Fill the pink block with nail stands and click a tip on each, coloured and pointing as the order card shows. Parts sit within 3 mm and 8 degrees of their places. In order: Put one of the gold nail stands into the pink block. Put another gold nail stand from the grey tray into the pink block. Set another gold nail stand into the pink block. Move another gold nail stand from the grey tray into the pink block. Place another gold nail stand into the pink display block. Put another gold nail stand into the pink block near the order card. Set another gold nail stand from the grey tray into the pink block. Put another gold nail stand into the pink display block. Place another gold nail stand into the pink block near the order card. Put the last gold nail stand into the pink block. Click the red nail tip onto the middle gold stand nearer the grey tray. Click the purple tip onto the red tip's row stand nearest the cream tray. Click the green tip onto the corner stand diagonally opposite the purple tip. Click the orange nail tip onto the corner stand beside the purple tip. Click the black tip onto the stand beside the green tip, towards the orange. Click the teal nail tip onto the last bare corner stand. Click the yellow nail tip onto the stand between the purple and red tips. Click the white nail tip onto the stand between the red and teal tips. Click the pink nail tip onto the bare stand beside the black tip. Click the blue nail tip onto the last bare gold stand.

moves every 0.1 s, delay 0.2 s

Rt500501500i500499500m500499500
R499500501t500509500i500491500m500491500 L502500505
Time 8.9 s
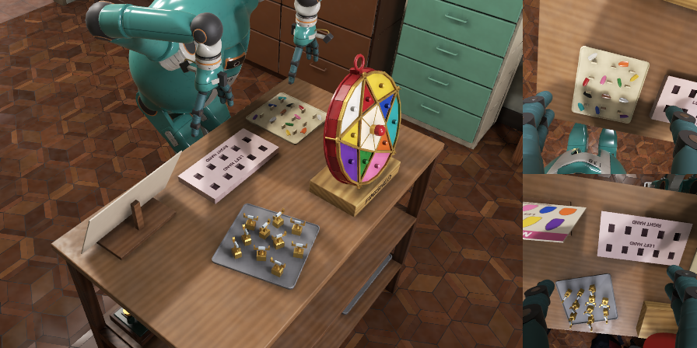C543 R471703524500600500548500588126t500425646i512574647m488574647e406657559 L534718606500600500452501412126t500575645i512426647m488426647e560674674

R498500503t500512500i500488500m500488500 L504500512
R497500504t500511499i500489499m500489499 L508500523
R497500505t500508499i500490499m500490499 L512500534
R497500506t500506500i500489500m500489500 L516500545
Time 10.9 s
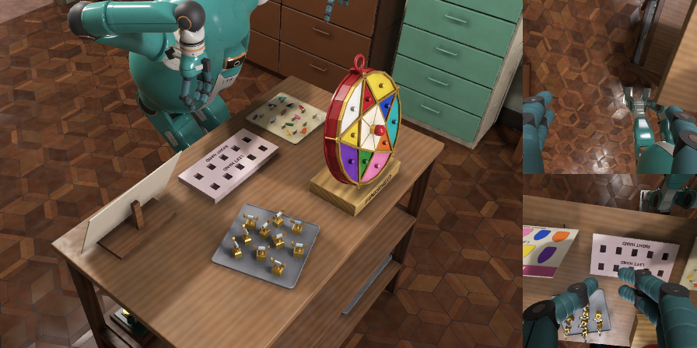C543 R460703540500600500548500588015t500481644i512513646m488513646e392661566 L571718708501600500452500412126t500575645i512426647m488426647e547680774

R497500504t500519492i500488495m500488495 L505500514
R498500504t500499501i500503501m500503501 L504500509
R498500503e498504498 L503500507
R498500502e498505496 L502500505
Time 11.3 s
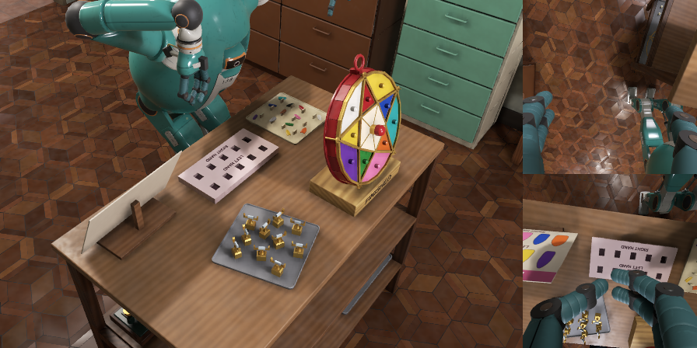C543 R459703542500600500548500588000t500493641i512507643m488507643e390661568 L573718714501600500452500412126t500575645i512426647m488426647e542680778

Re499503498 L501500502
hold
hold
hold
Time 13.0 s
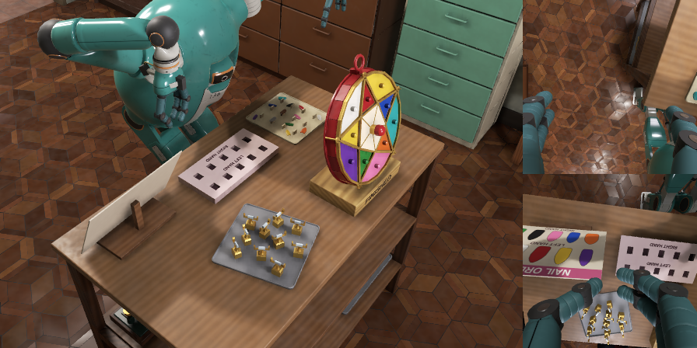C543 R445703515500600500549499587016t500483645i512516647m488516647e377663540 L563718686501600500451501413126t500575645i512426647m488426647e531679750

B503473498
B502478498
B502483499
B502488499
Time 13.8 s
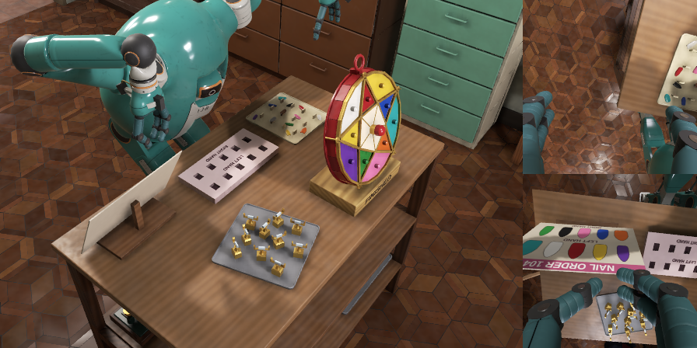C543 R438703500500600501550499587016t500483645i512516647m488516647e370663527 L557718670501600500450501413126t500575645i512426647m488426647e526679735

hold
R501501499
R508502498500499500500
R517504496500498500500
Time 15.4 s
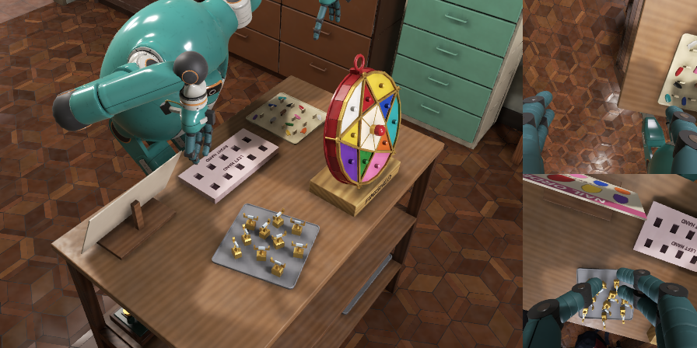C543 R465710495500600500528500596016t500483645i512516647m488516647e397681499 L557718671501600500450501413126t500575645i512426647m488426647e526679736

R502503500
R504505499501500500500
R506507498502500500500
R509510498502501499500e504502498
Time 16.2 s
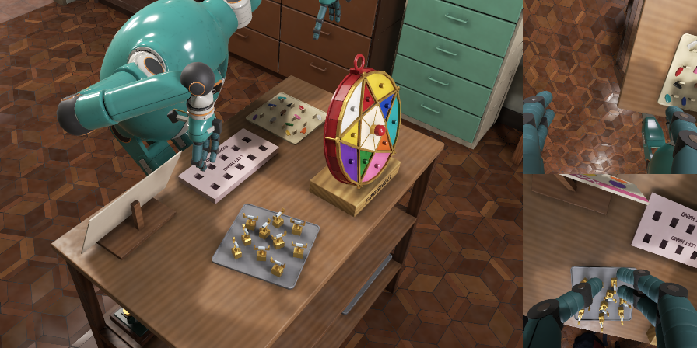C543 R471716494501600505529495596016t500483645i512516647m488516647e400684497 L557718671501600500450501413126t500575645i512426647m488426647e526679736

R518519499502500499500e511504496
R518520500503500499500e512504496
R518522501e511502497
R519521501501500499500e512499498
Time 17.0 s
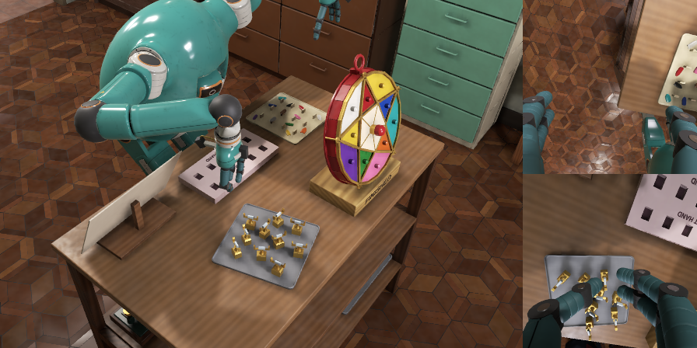C543 R487734494503599510528490595016t500483645i512516647m488516647e411685494 L557718671501600500450501413126t500575645i512426647m488426647e526679736

R514517500498499501500e513495500
R512516499e511493501
R509515498498500500500e510494501
R508513498497500501500e510494501
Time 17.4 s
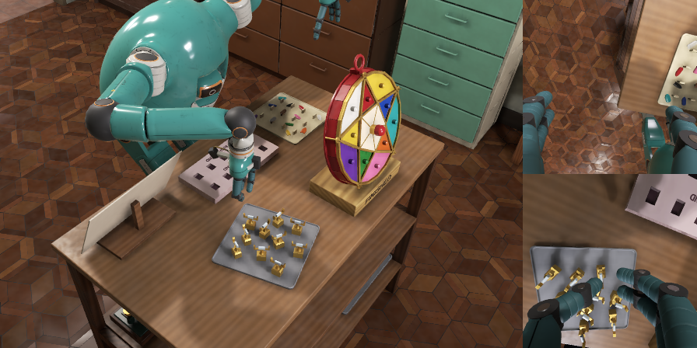C543 R493742494502600508528492596016t500483645i512516647m488516647e417683494 L557718671501600500450501413126t500575645i512426647m488426647e526680736

R507511497497500501500e509495501
R505509496497500500500e507493502
R504507496497500500500e505493502
R503505497497500500500e505494502
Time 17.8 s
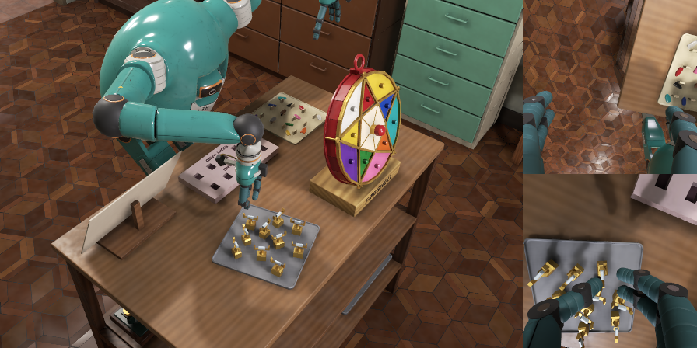C543 R496747492501600504528496596016t500483645i512516647m488516647e421680494 L557718671501600500450501413126t500575645i512426647m488426647e526679736

R502504497e504497501
R501503498499500501500e503497501
hold
hold
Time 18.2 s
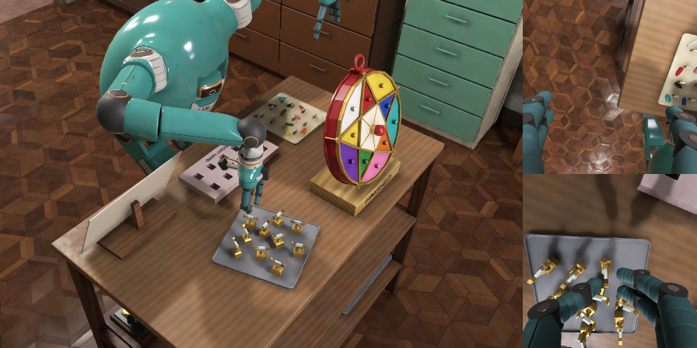C543 R497749491500600500528500596016t500483645i512516647m488516647e423678495 L557718671501600500450501413126t500575645i512426647m488426647e526679736

hold
R499506497499500499500
R499512495
R499509496
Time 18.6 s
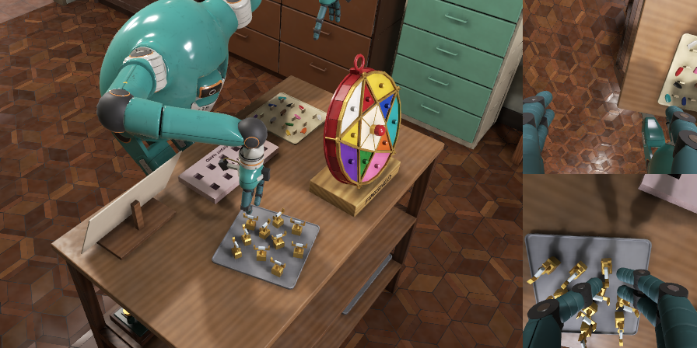C543 R497750490500600500528500596016t500483645i512516647m488516647e422679495 L557718671501600500450500413126t500575645i512426647m488426647e526679736

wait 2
R500500501
R500501501t500504500i500496500m500496500
R500505500t500505500i500495500m500495500
R500510500i500495500m500495500
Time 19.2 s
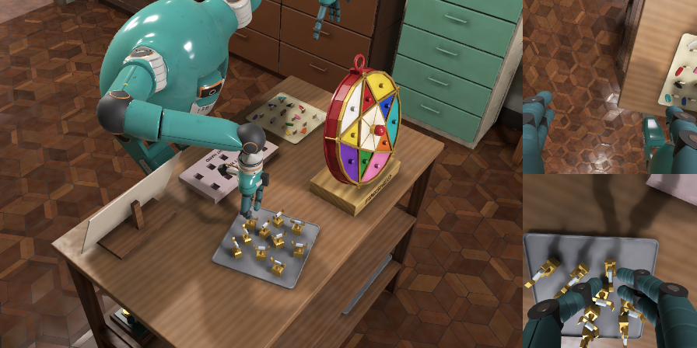C543 R496752489501600499528500596015t500483645i512515647m488515647e422679495 L557718671501600500450501413126t500575645i512426647m488426647e526679736

R500512500t500505500i500495500m500495500
R500511500t500505500i500495500m500495500
R500507500t500505500i500495500m500495500
Rt500499500i500497500m500499500
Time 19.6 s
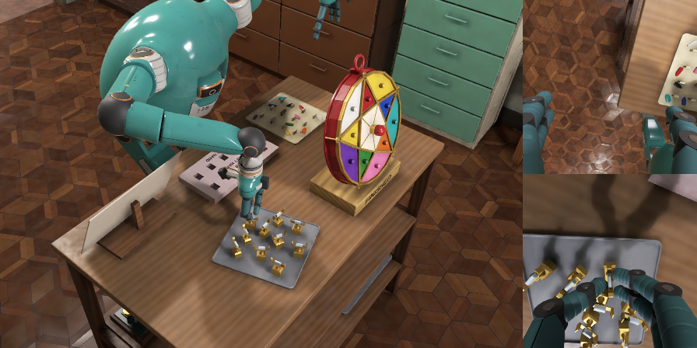C543 R496757489500600500528500596003t500490645i512509647m488509647e423680494 L557718671501600500450501413126t500575645i512426647m488426647e526679736

Rt500503499i500498499m500498499
Rt500507497i500496498m500495498
Rt500510496i500494497m500494497
hold
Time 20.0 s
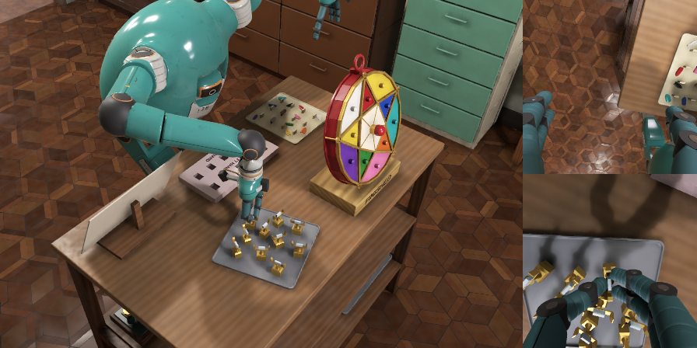C543 R496757489501600499528500596001t500490646i512508647m488508647e423681494 L557718671501600500450501413126t500575645i512426647m488426647e526679736

Ri500493497m500493497
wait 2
R500500500500499500500
R500496502500494500500
R500492506500487500500
R499489515500478500500
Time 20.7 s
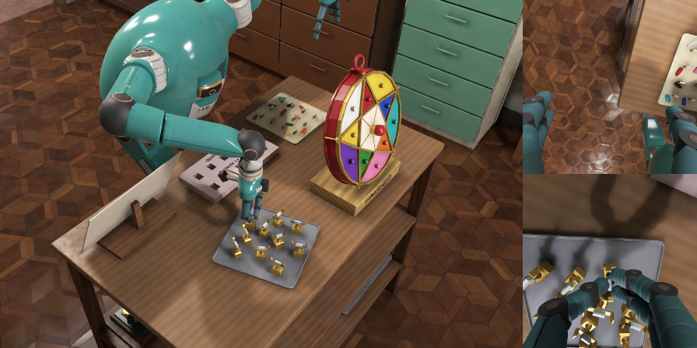C543 R496757489500600500526500597000t500491645i512508646m488508646e423681494 L557718671501600500450501413126t500575645i512426647m488426647e526679736

R498488525500471500500
R498488535500466500500
R498488542500462500500e501493502
R497490546500460500500e504491503
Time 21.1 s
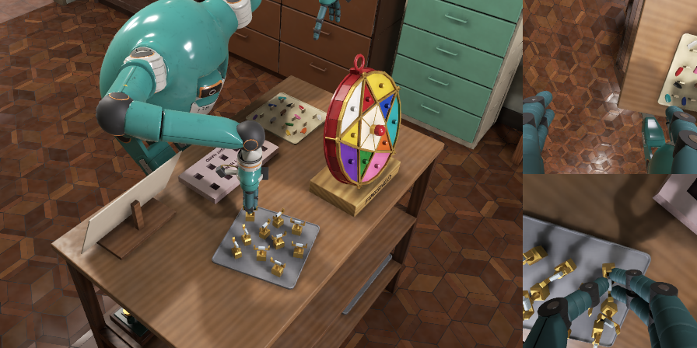C543 R496752500501600500483500599000t500491645i512508646m488508646e422679495 L557718671501600500450501413126t500575645i512426647m488426647e526679736

R497492548500460500500
R497494548500461500500
R497495549500461500500
R497496550500461501500
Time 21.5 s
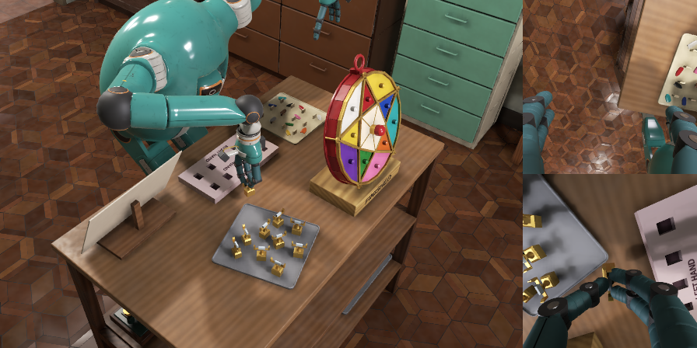C543 R495748518501600500435501576000t500491645i512508646m488508646e425676496 L557718671501600500450501413126t500575645i512426647m488426647e526680736

R497496550500461501500
R497497551501460500500e527491508
R497499550501461500500e530490510
R497500548500461500500e534492512
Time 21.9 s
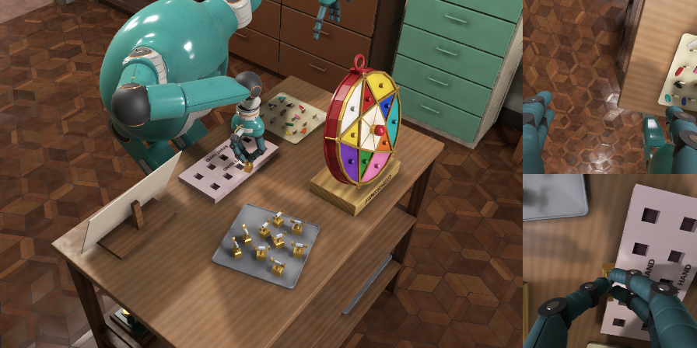C543 R494746543500600500402500518000t500491645i512508646m488508646e436673498 L557718671501600500450501413126t500575645i512426647m488426647e526680736

R497500548500461500500e537494514
R497502546501461500500e537496516
R497503542501462501500e536498517
R498505533500466500500e530500515
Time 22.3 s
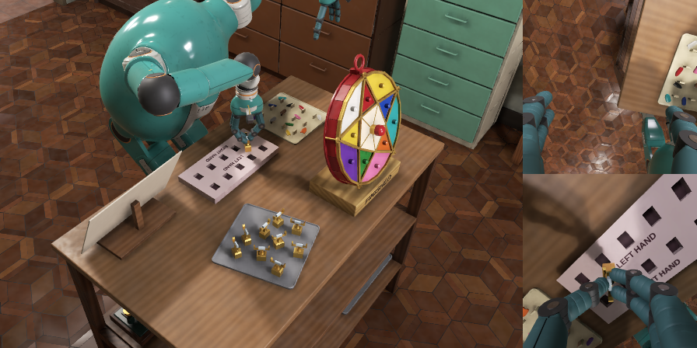C543 R493746564500600500409500460000t500491645i512508646m488508646e452670504 L557718671501600500450501413126t500575645i512426647m488426647e526679736

R499506523500472500500e523503512
R499506513501480500500e513504507
R500505506501488500500
hold
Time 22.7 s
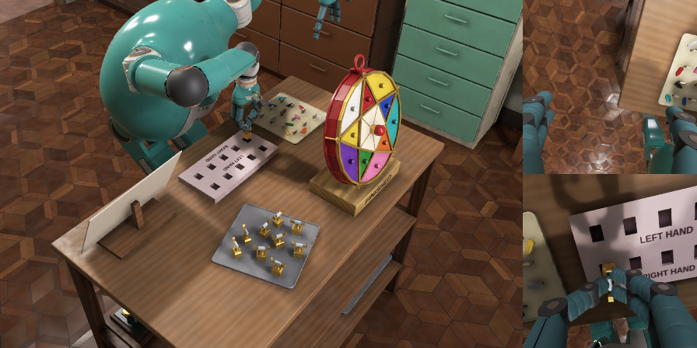C543 R492748575500600500432500427000t500491645i512508646m488508646e462671509 L557718671501600500450501413126t500575645i512426647m488426647e526679736

R500501500500499500500
hold
R500500499500500500500
hold
R500500500
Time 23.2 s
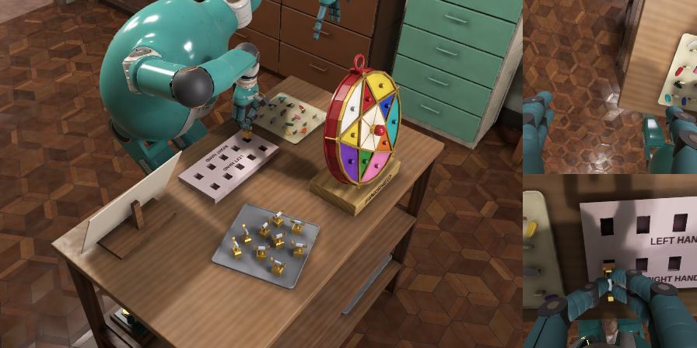C543 R492750576500600500438500422000t500491645i512508646m488508646e463672509 L557718671501600500450501413126t500575645i512426647m488426647e526680736

R500503501499501501500
R500506501
R501506500499501501500
R501506500
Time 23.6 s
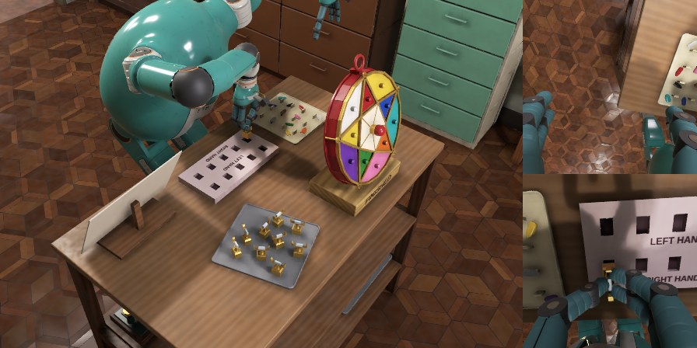C543 R492751576499600500437499422000t500491645i512508646m488508646e464672510 L557718671501600500450501413126t500575645i512426647m488426647e526680736

R500506500
R500506500
R500506500
R500505500
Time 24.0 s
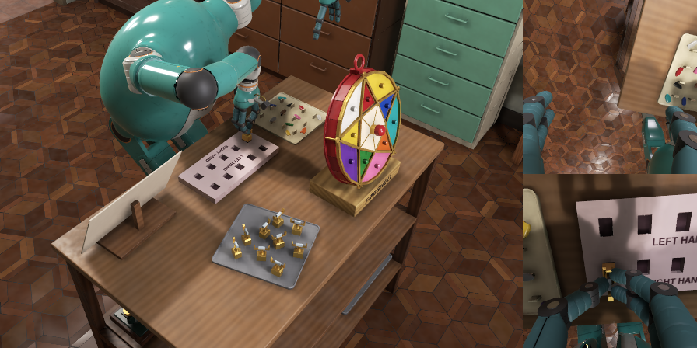C543 R492753576498600499437498423000t500491645i512508646m488508646e465674510 L557718671501600500450501413126t500575645i512426647m488426647e526680736

hold
R500501500
hold
hold
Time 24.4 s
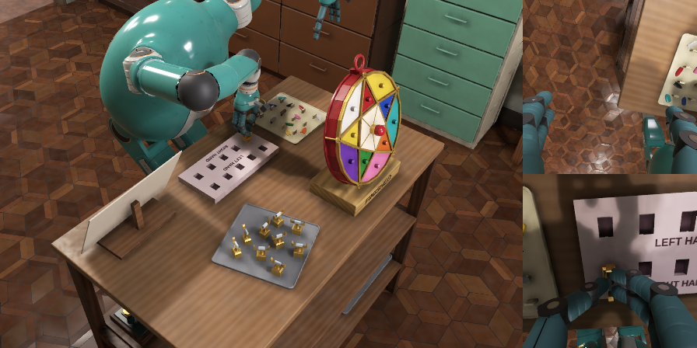C543 R492755576498600499437498423000t500491645i512508646m488508646e466674510 L557718671501600500450501413126t500575645i512426647m488426647e526680736

Rt500507497i500495498m500495498
Rt500502499i500498499m500498499
Rt500499500i500501500m500501500
Rt500498500i500502500m500502500
Rt500497500i500503500m500503500
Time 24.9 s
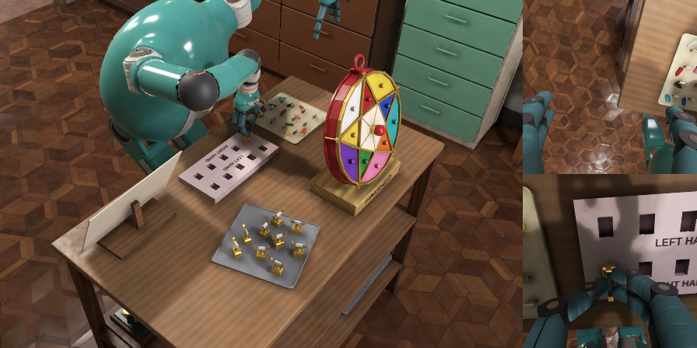C543 R492755576498600499437498423002t500489646i512509647m488509647e466674510 L557718671501600500450501413126t500575645i512426647m488426647e526680736

Rt500496500i500504500m500504500
Rt500494500i500507500m500506500
Rm500505500
hold
hold
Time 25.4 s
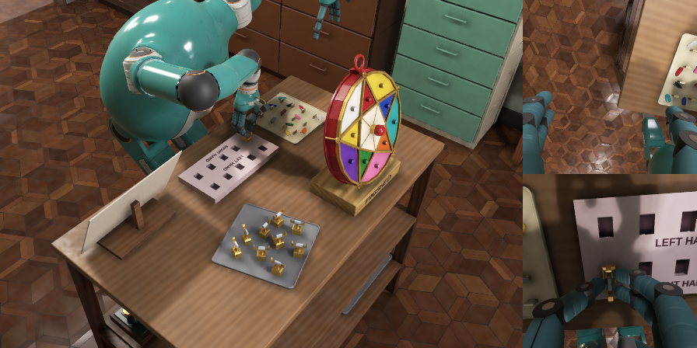C543 R492755576498600499437498423013t500484646i512514647m488514647e466674510 L557718671501600500450501413126t500575645i512426647m488426647e526680736

R500498500
R500491499500499500500
R500484497500498500500
R500478488500496500500
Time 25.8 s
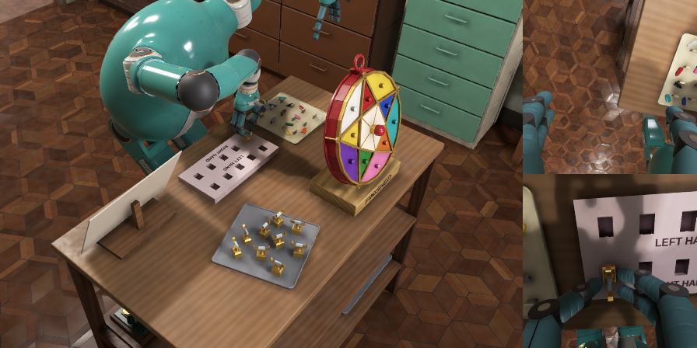C543 R492754576498600499437498422017t500482646i512517647m488516647e465674510 L557718671501600500450501413126t500575645i512426647m488426647e526680736

R501476476500494500500
R504481461500493500500e462498480
R506488449500493500500e456504478
R508494443500493500500e457508480
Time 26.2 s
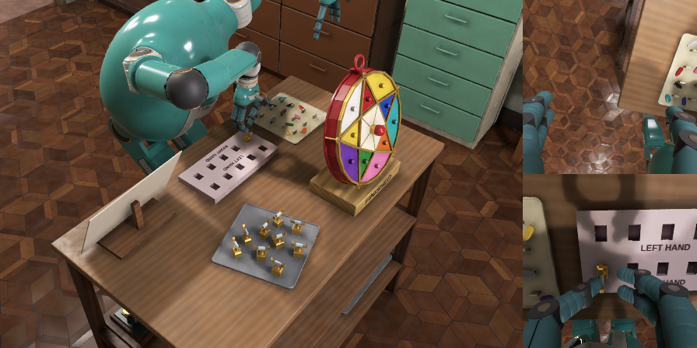C543 R493744565499600499444499417017t500482646i512517647m488516647e453671504 L557718671501600500450500413126t500575645i512426647m488426647e526679736

R511498441500493500500
R514501441500494500500
R516504441500494500500
R518505442499494500500
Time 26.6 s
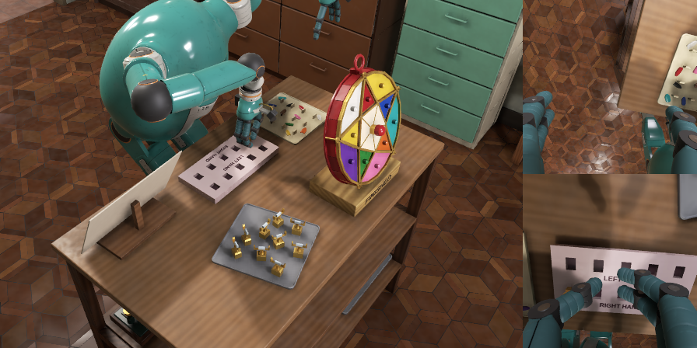C543 R497743540499600500452500412017t500482646i512517647m488516647e437676497 L557718671501600500450500413126t500575645i512426647m488426647e526679736

R521506445499494499500
R524507445500494499500e503505499
R526508446500495500500
R529508448499495499500
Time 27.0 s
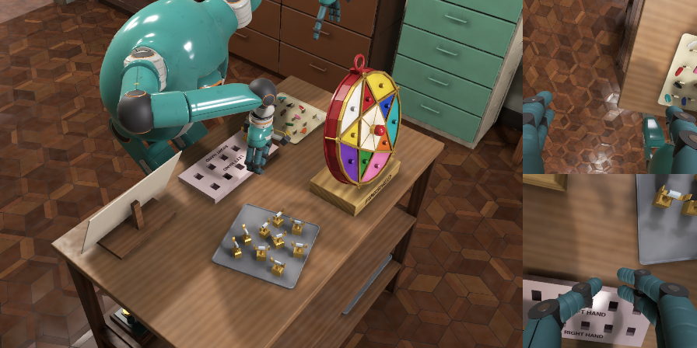C543 R506745515499600501460500409017t500482646i512517647m488516647e434680495 L557718671501600500450501413126t500575645i512426647m488426647e526679736

R531510452499494499500
R532510458500494499500
R532509466500495500500
R526507477
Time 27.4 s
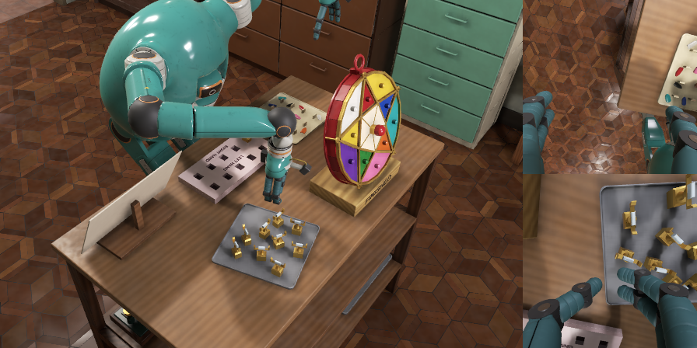C543 R518749493499600501467501406017t500482646i512517647m488516647e444685496 L557718671501600500450501413126t500575645i512426647m488426647e526679736

R519505487
R511502494
hold
hold
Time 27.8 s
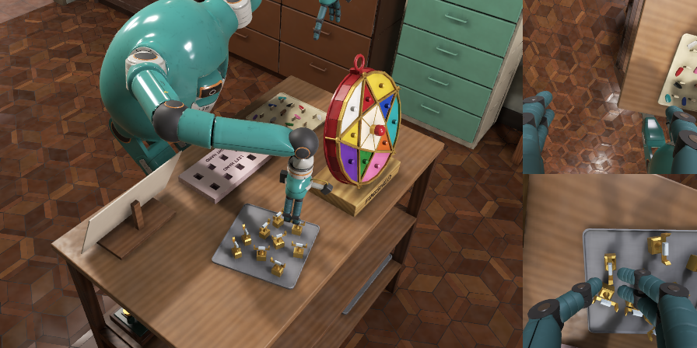C543 R526752485499600501469500405017t500482646i512517647m488516647e454688499 L557718671501600500450501413126t500575645i512426647m488426647e526679736

hold
hold
hold
hold
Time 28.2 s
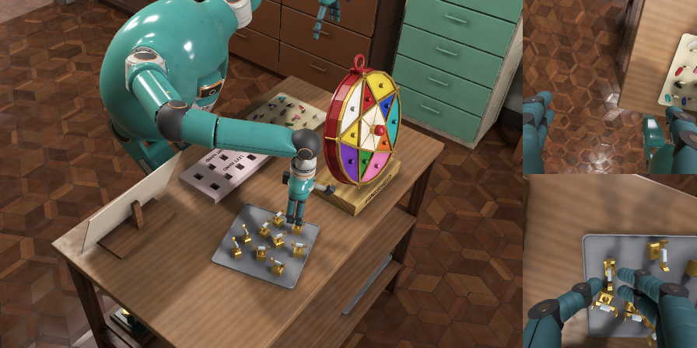C543 R527752485499600500469500405017t500482646i512517647m488516647e454688499 L557718671501600500450501413126t500575645i512426647m488426647e526679736

R501500501
hold
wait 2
R500506499t500505500i500495500m500495500
R501513499
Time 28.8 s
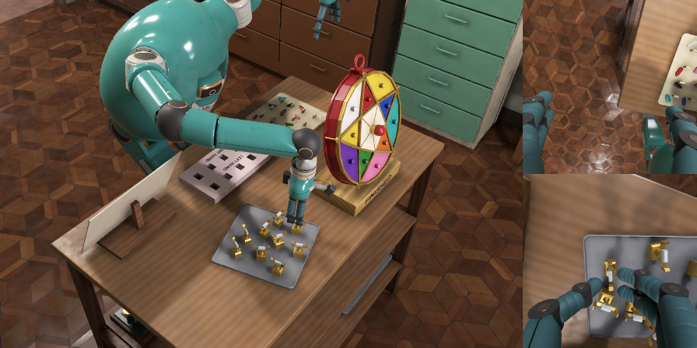C543 R527752485499600500469500405017t500483646i512517647m488516647e454688499 L557718671501600500450501413126t500575645i512426647m488426647e526679736

R501515499t500505500i500495500m500495500
R500512500t500505500i500495500m500495500
Rt500505500i500495500m500495500
Rt500505500i500495500m500495500
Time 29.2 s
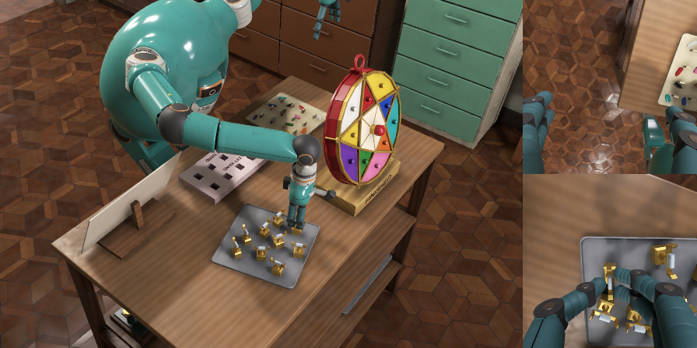C543 R527757485499600500469500405005t500488646i512511647m488511647e454690498 L557718671501600500450501413126t500575645i512426647m488426647e526679736

R500500500t500502499i500499499m500499499
Rt500505497i500497498m500497498
Rt500506497i500496498m500495498
Ri500495498m500495498
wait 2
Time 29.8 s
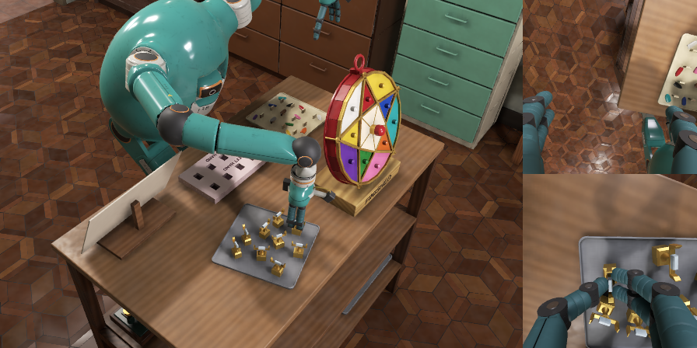C543 R527757485499600500469500405001t500491645i512509647m488509647e454691498 L557718671501600500450501413126t500575645i512426647m488426647e526679736

Rt500507497i500495498m500495498
R500499500
R500493500t500508496i500494497m500493497
R499484500e498489502
R496473501
R492466503
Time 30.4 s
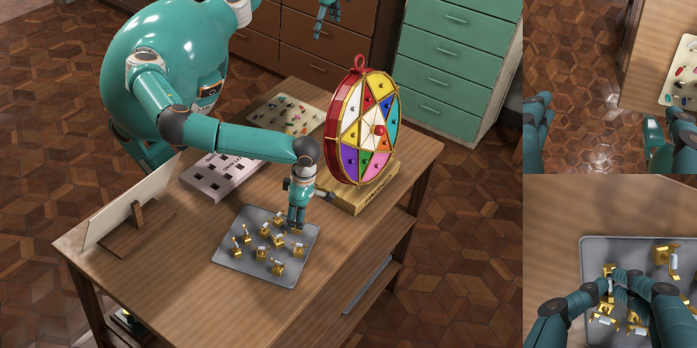C543 R527754485499600500469500405000t500491645i512508646m488509647e454688499 L557718671501600500450501413126t500575645i512426647m488426647e526680736

R483466509500501500500
R475474517500503500500
R469484530500505500500
R468494542500506500500
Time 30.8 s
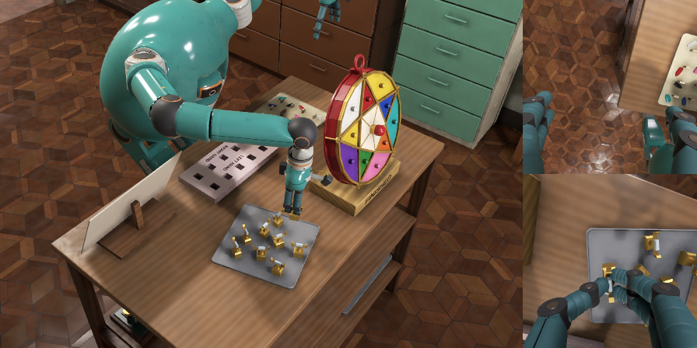C543 R520741489500600500467500406000t500491645i512508646m488509647e446682497 L557718671501600500450500413126t500575645i512426647m488426647e526680736

R472501551500506500500
R478505555501506501500e486493499
R483507557501506501500
R487508558501506500500
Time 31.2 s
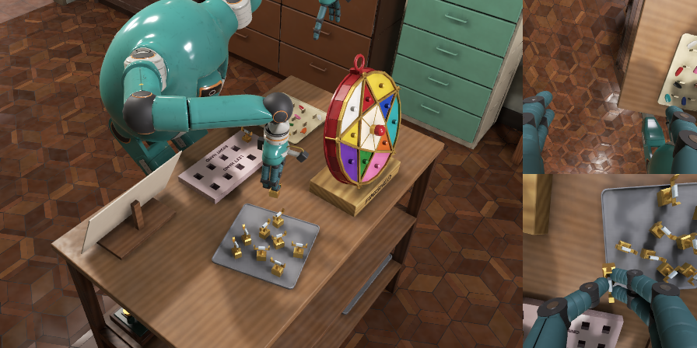C543 R508740511500600500459500409000t500491645i512508646m488509647e435679496 L557718671501600500450500413126t500575645i512426647m488426647e526680736

R490510559501506500500
R493509559500506501500
R497509559500507501500e531492511
R499509558501507500500
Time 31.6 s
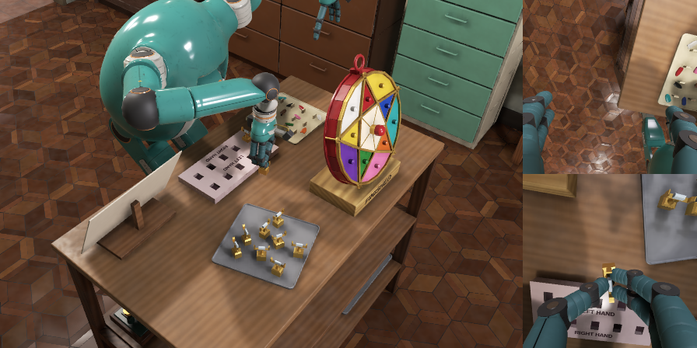C543 R504744537500600500451500413000t500491645i512508646m488509647e441677497 L557718671501600500450501413126t500575645i512426647m488426647e526679736

R501509553501507500500
R502509546501506500500
R503508534501506500500
R502506521501506500500
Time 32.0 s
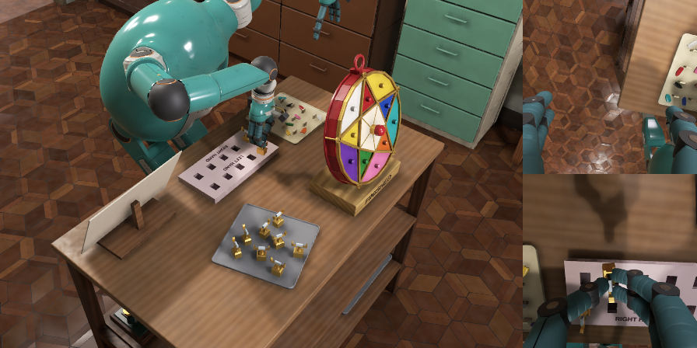C543 R504747558500600500443500418000t500491645i512508646m488509647e457675504 L557718671501600500450501413126t500575645i512426647m488426647e526680736

R501504510501504500500
hold
hold
hold
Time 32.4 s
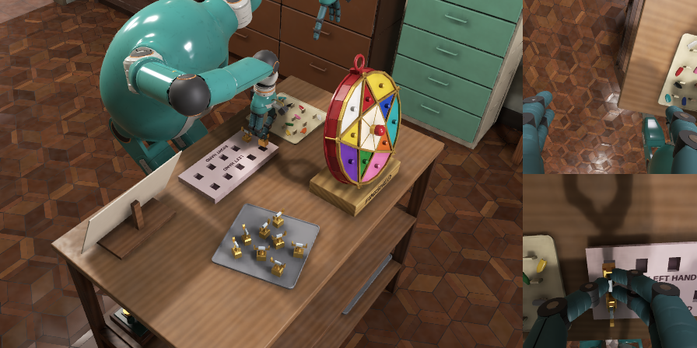C543 R505750566500600501438500422000t500491645i512508646m488509647e461675507 L557718671501600500450501413126t500575645i512426647m488426647e526680736

hold
R501504500500501502500
R501507500500503504500
R501508500
